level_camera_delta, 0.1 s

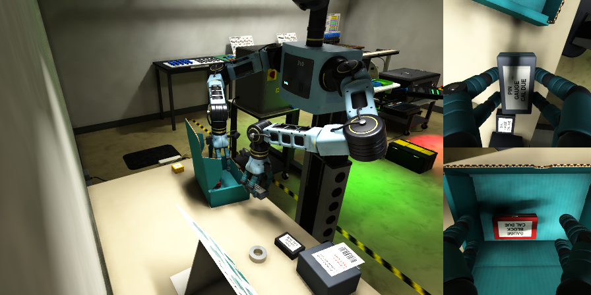R -14 586 1009, 0 100 -1, 34 -1 -94, 105, tips 19 -61 131, 19 61 131, -19 61 131, -19 -61 131. L 121 579 806, -1 100 -1, 79 1 61, 35, tips 19 25 130, 19 -26 131, -19 -26 130, -19 25 130. Base. Camera 689, 0 46 89, 100 1 0

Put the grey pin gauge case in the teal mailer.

R525488553501500499501t500499500i500500500m500500500r500500500 L484500574500524499485t500473489i500546471m500545472r500457475 B500500500
